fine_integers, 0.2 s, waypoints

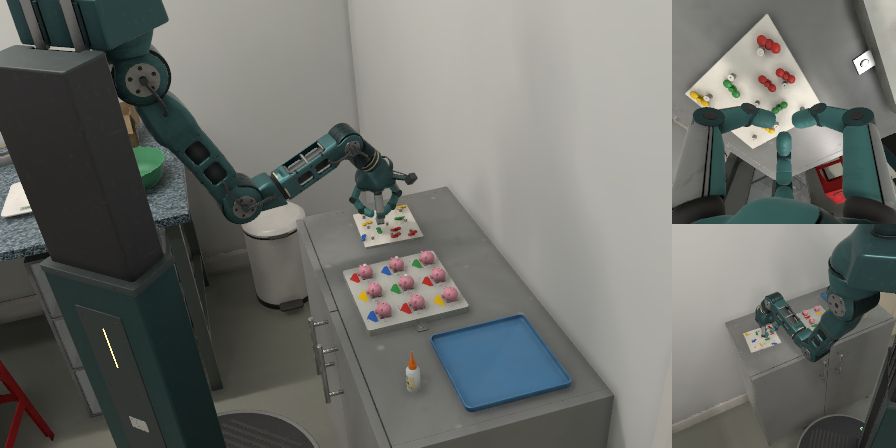R 451 -278 53, 0 0 -100, -89 46 0, 21, tips 0 -19 137, 16 9 136, -16 9 137. Base. Camera -816 -923 943, 72 44 -53, 46 -88 -11
45149,-27752,5284,16285,-26858,70,2137,0,-1942,13667,1642,948,13622,-1608,929,13663,0,0,0

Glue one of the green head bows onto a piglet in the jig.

45065,-27693,2886,16290,-26865,86,2125,0,-1926,13662,1669,935,13610,-1562,960,13665,-1,0,1
